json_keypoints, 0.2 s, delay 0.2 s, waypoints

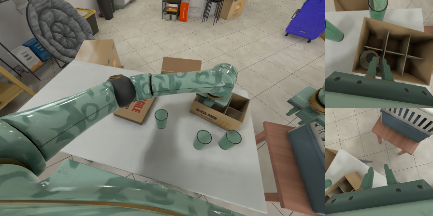R 475 -371 961, 28 -28 -92, -71 -71 0, 30. L 524 -94 893, 38 -11 -92, -30 -95 -1, 14. Base. Head 15 56. Camera 147 18 1331, 55 15 -83, 26 -97 0
{"right": {"points": [441.2, -337.1, 1071.1, 492.5, -353.1, 960.8, 456.8, -388.6, 960.9]}, "left": {"points": [478.9, -81.2, 1003.8, 518.8, -110.3, 893.1, 529.1, -78.1, 893.5]}, "base": [0.0, 0.0, 0.000], "head": [0.262, 0.970]}

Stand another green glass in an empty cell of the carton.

{"right": {"points": [423.1, -334.8, 1055.5, 471.1, -357.4, 945.0, 431.0, -387.9, 945.2]}, "left": {"points": [478.7, -81.8, 1022.2, 518.2, -110.1, 911.2, 528.5, -77.9, 911.8]}, "base": [0.1, 0.3, 0.000]}
